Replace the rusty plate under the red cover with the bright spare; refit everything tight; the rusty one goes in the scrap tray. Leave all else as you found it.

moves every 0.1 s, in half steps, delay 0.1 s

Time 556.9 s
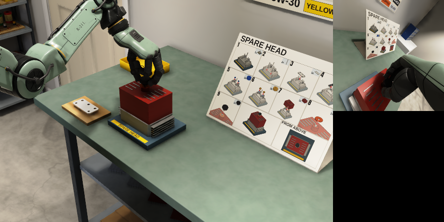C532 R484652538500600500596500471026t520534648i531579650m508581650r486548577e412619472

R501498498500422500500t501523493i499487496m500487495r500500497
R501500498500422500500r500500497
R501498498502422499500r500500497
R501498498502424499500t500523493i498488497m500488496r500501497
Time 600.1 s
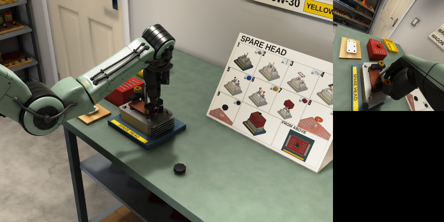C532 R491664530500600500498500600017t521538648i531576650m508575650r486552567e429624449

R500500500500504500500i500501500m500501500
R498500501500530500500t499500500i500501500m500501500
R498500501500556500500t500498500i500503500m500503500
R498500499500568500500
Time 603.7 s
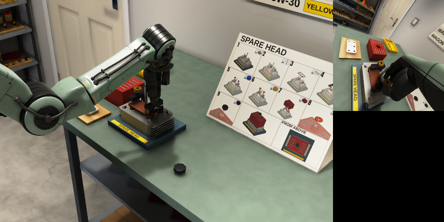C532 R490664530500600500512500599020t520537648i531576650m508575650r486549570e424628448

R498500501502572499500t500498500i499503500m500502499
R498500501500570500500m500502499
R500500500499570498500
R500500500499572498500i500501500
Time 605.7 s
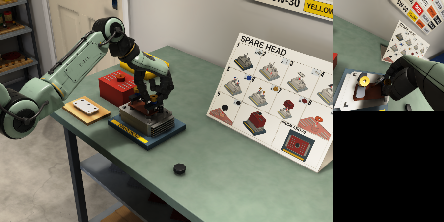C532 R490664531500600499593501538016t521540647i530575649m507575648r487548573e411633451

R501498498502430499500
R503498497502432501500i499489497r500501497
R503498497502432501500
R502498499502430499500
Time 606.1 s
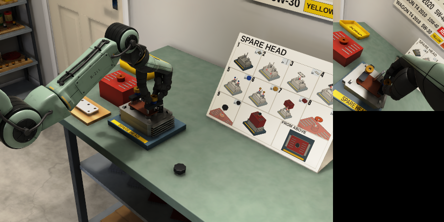C532 R490664530500600499561500580016t521540647i531575649m507574649r486550569e417632447

R502498499500430500500t500520493r500502498
R504498499501430502500
R504498499501432502500t500516495i498491497m500493497r500501499
R502496499501456502500t500506498i499497499m500497499r500499501
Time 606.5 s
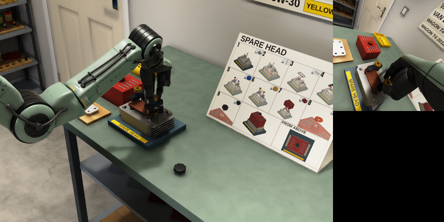C532 R490664530501600500511500599016t520540647i531575649m507575649r486552567e427626449

R502498499501484502500t501500500i500501500m500501500
Rt500499500r500499501
Ri500501500m500501500
R500498500t499499500m500501500
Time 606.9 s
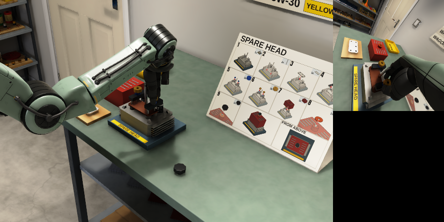C532 R490664530500600500498500600019t521538648i531577650m507576649r486551568e429624449

Rt499498500i500502500m500503500
Rt499497500i500502500
Rt500498500i500502500
R498500501500512500500i501502500
R498500501500542500500
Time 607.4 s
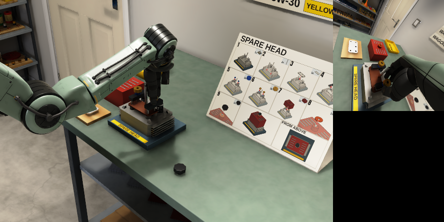C532 R491663530500600500499500600025t520535648i531579650m507579649r486551568e428625449

R498500501500566500500t500499500r500499504
R498500501500570500500t499498500i499500500m501501500r500499506
R498500501499570498500i499500500r500498508
R498500501499570498500t499498500r500499507
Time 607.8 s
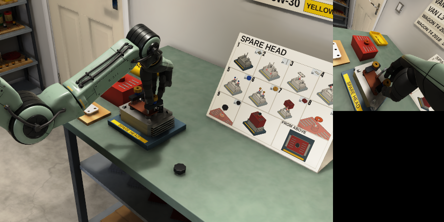C532 R490664530499600500545501589026t520534648i531580650m508580649r487550573e418631447

R498500501499570498500t499498501r500499505
R499500502499568498500r500500503
R499502502499568498500
R499500502498570499500
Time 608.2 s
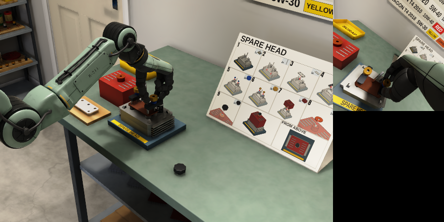C532 R490664530499600501584500554029t519532649i531580650m508580649r487548579e412633450

R499500502498572501500
R501500502500572500500t500501500i500501500
R501500502498572499500t500505500i500497500m500497500
R500500500498574499500t500506500i500496500m500496500
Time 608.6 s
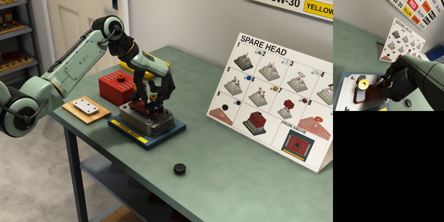C532 R490664531499600501600501502029t519532649i531580650m508580649r487548579e411628460

R500498500498560499500
R499498502498532501500i500496500m500496500
R500500500498494501500t501506498i500498499m500498499
R499500498498456501500t502515495i499494498m500494497r500500497
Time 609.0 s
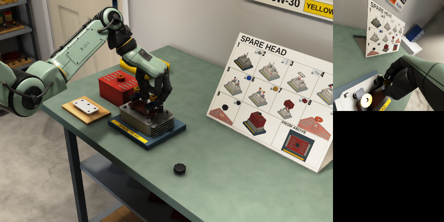C532 R490664531500600500595500469020t519537649i531576650m508577650r487548579e413624465

R499500496500432500500t503523492i498491497m499490496
R501498498502426499500t502522492i498490497m499490496r500500496
R501498498502426499500t500521493r500500497
R502498499500428500500t500522492i499489496r500500497
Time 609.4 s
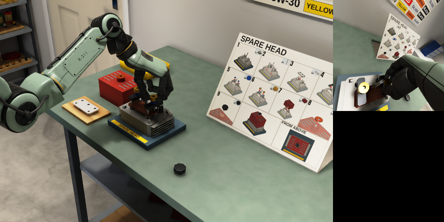C532 R490664530500600500598500518016t521540648i530576649m507575649r487549576e411632454

R502498499500430500500r500500497
R502498499502432499500t499522493i499489497r500501497
R502498499502432501500
R502498499502430501500t500522492r500501497
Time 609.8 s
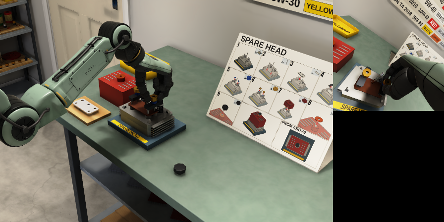C532 R490664530500600499575500566016t520540648i531575649m507575649r487549572e414633448

R502498499502430501500t500521492r500501497
R502498499501430502500t500518494i498492497m501492497r500501497
R502498499501430502500t499516495m501493498r500501498
R502498501501430502500t499515495i499493498r500501498
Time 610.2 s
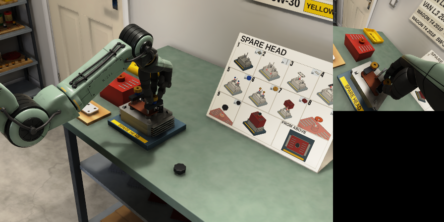C532 R490664530500600499531501595016t520540648i531575649m508575649r487550569e423629448

R502498499502442501500t499508497i500496499m500496498r500501500
R502498499502470501500t500501499i500499500m499499499r500500501
R500498500501506502500t501500500i500501500m499500500r500499501
R498498501498542501500t499500500m499501500
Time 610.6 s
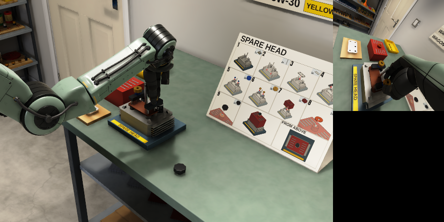C532 R491664530500600500499500600018t521538648i531576649m508576649r487551568e428625449

R498500501500566500500t499500500i500501500m500501500
R498500501500572500500i500501500m500502500
R498500501500570500500t501498500i500504500m500504500
R498500501499568498500t501497500m500503500
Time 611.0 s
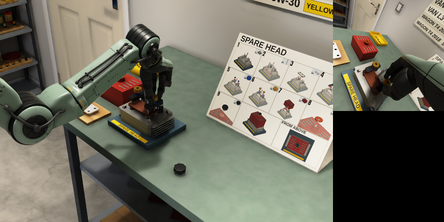C532 R490663530499600500545500589021t519537648i531578650m507577649r487550568e418631447

R499502502499570498500i500502500m500501500
R499500502499570498500t500497500r500499504
R498500501498570501500i500499500m501500500r500499506
R499500502498570501500t500498500r500498507
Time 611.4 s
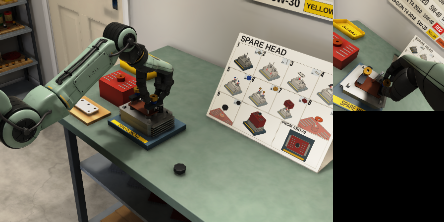C532 R490664530499600501584500554027t520534648i531580650m507579649r487550570e412633450

R499500502499570498500r500499507
R499502502498572499500t500499500i500501500r500499506
R499500502498574499500t500503500i500498500m500497500r500500504
R501498502498574499500t500504500i500496500m500496500
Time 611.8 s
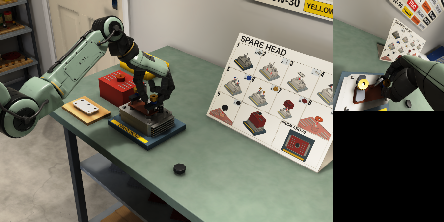C532 R490664531499600501600501502028t520533648i531580650m508580649r487548579e411628460

R501498502498560501500
R500500500498532501500t499503500i500496500m500497500
R499500498498496501500t500501500i500501500m500499500
R499500498500456500500t500509498i499497499m500496499r500500497
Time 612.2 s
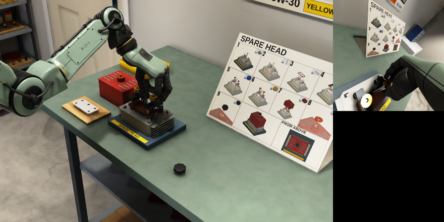C532 R490664531500600500595500469020t520536648i531576650m508576650r487548580e413624465

R499500498500432500500t501516495i499494498m499493497r500500496
R499498498500426500500t501518495i499492498m499492497
R499498498500426500500t501519493i499491497m499491496r500500496
R501498498502428499500t501520493i498490497m500490496
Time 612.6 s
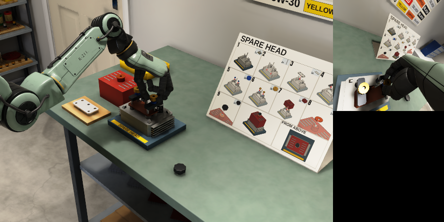C532 R490664531499600499598501518017t521539648i531576649m507575649r487548576e411631454

R501498498502430499500t501521493i498488497m500488496r500500497
R501498498502432499500i498489497r500501497
R503498497502432501500r500501497
R502498499501430502500
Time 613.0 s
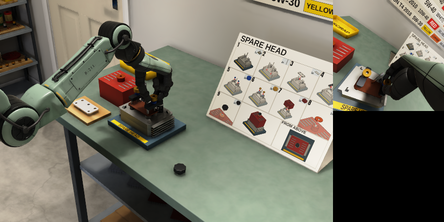C532 R490664530500600499575500566016t521540648i531575650m507574650r487549572e414633448

R502498499500430500500t500518494i498491497m500490496r500501497
R501498498502432501500t500515495i498493498m500492496
R502498499501430502500t499514496m500493497r500501498
R502500499501428502500t499513496i499494498r500501498
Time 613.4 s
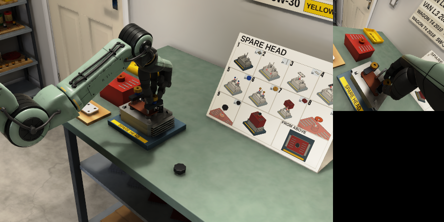C532 R490664530501600500537500593016t521539648i531575649m507574650r487550569e420631447

R502498499501442502500t500507498i500496499m500496499r500501499
R502498499501470502500t500501500i500499500m500499500r500500501
R500498500501506502500t501500500i500501500m500501500
R498498499501542502500r500499501
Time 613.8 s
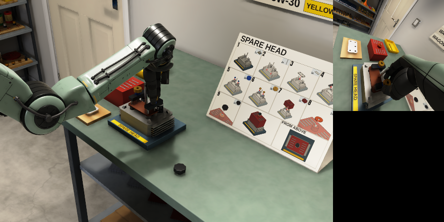C532 R491663530500600500499500600018t521538648i531576650m507575650r487551568e428625449

R498500499500566500500t500500499i500501500m500501500
R498500501500572500500t500499500i500501500m500501500
R498500501500570500500t500496500i500504500m500503500
R500500500499568498500m500503500
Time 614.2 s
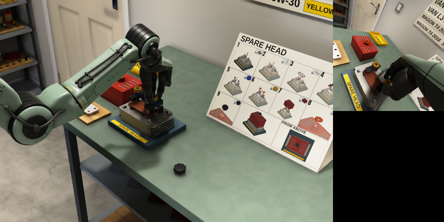C532 R490663530499600500545500589021t521537648i531577650m507577650r487550569e418632447

R499502502499568498500
R499500502499570498500t499498500i499500500r500499504
R499500502498570499500r500499507
R499500502498568501500
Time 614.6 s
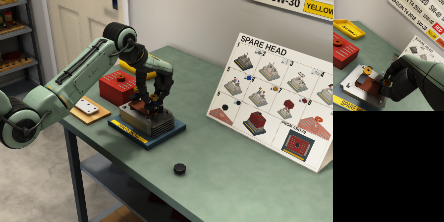C532 R490663530500600501584500554027t520533648i530580650m507580650r487549571e412633450

R499500502498570501500t499499500i501500500r500499506
R499500502498572499500m501499499r500499505
R501498502498574499500t500503500i501497500m501496499
R501500502498574501500i500495500m501495500r500500502
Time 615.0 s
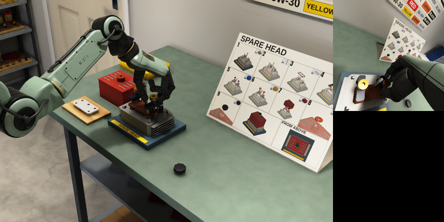C532 R490663530500600501600500502028t520532648i531580650m508579650r487548579e411628460

R501500502498560499500t500504500
R499500502498532499500t500503500i500497500
Rt500501500i499500500m500499499
Rt501508498i499496499m499495498r500501498
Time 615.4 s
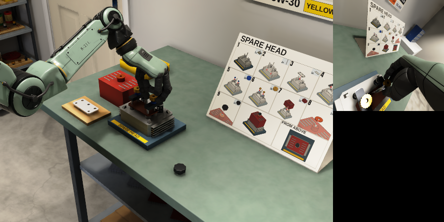C532 R490664531500600500595500468020t520536648i531575650m509576650r487548580e413623466

Rt501516495i498492497m499491496r500500496
Rt501516495i499491497
Rm500491497r500500496
R499498498500486500500m500492497r500500497
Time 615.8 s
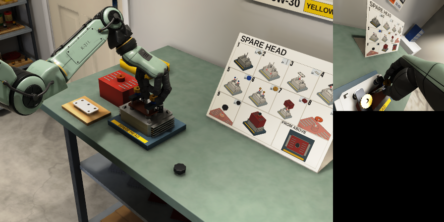C532 R490664531500600500595500468017t520539648i530574649m508574649r487548576e413623466

R499498498501454502500r500500497
R499498498501432502500t501514496r500501497
R499498498500428500500t501516495i499491497m499491496r500501497
R499500498502428499500t501519494i498489497m499490496r500501497
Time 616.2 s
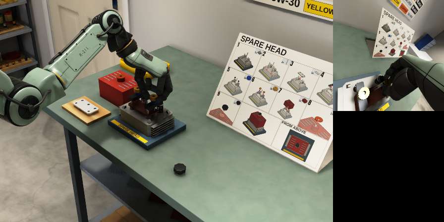C532 R490664531499600499600501504016t520539648i531574649m508574649r487549572e411630457

R499500498502428499500t501521493m499489496r500501497
R499498498502430499500r500501497
R501498498502432499500m500490496r500501498
R501500498501432502500t500518494m500491496r500502498
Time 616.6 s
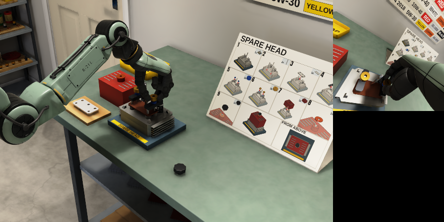C532 R490663530500600499583500555016t521539648i530574650m507573650r487550568e413633449

R501500498501430502500t500516495i499490497m500492497
R501500498501430502500t499514496i499491497m500493497
R501500498501432502500t499513496i499492497m500494497
R501500498501430502500t499512497i499493498m500494498
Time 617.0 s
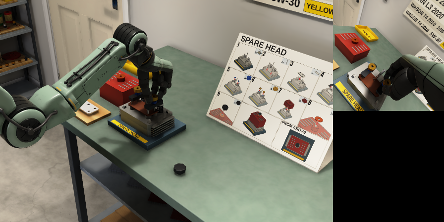C532 R490663530501600499543500590016t520539648i531574650m508574650r487552567e420630447

R501500498501428502500t499511497
R501498498501442502500t500506498i499496499m500497499
R501500498501470502500t500501500i500499500m500499500
R499500498501506502500t500499500i500501500m500500499
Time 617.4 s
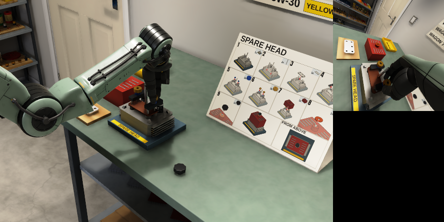C532 R490663530501600500499500600017t520538648i531575650m508574650r487552567e429624450

R498500499501544502500m500501500
R498500499500566500500t500499500i500501500m500501500
R498500499500570500500m500501500
R498500501500570500500t500497499i500503499m500503499
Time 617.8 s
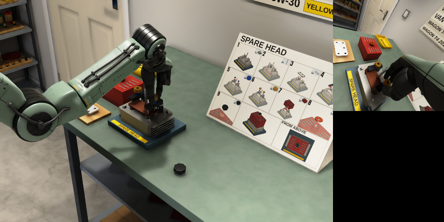C532 R490663530500600500533500594021t520536648i531576650m508576650r487552567e420631447

R500500500498570501500t500497500i500503499
R500500500498568499500t500498500
R499500502499568498500
R497502503499570498500t500499500m500501500r500498505
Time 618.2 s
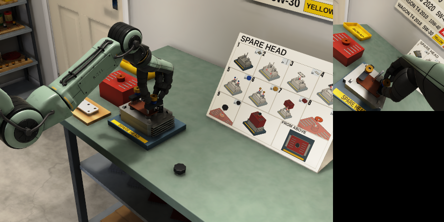C532 R490663530499600500576500565026t520534648i531579649m508579649r487552567e413633449

R499500502498570499500i500501501r500498506
R499500502498570501500m500501501r500499506
R499500502498570501500t500498501i499502501r500498509
R501500502498572499500t500502501i499497500m501497501
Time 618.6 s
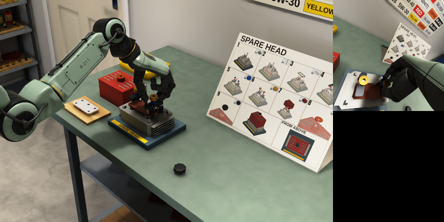C532 R490664530499600501599501516028t520533648i531581650m508580650r487550573e411630457

R501500502498574499500t500503501i500494500m501495500
R501498502498562501500t500505500m500494500
R499498502498532501500t500503499i500499499m500498499
R500500500498494501500t500510497i499496498m499495498r500500498
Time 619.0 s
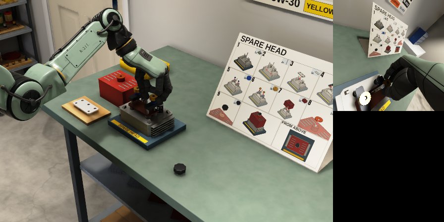C532 R490663531500600501596500471022t520535649i531576650m508576650r487548580e413624465

R499500498498454501500t501516495i499493497m500492496r500500496
R499498496500432500500t501516495
R499498496500426500500t501517495i499492498m500492497r500500496
R499498498500426500500t501519494i498490498m499490496r500500497
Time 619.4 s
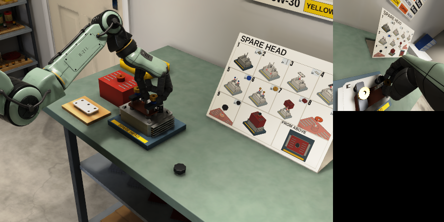C532 R490664531500600500600500504017t521539648i531575649m508575649r487548576e411630457

R501498498502428499500t501521493i498489497m499489496r500500497
R501498498502430499500r500501497
R501498498502430499500t501522493m500489496r500501497
R501498498501430502500t500520494r500501497
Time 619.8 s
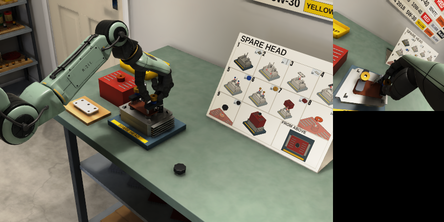C532 R490664530500600499583500555016t521539648i531574649m508574649r487549572e413633449

R501498498501432502500t500519494m500490496r500501497
R502498499502430501500t500517494i498491497m500490496r500501497
R501498498502430501500t499514496i499493498m500493497r500501498
R501498498501430502500t499512496i499494498r500502499
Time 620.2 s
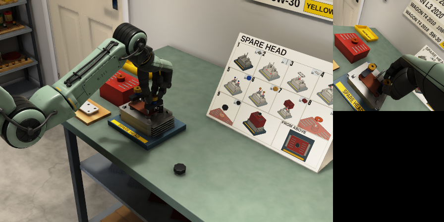C532 R490663530500600500543500590016t520539648i531574649m508575650r487550568e420630447

R502498499501428502500
R502498499501440502500t500506498i499497499m500496498r500501500
R502498499500470500500t501501500i499500500m500499500r500499500
R499498498500506500500t501500500i500501500m500501500
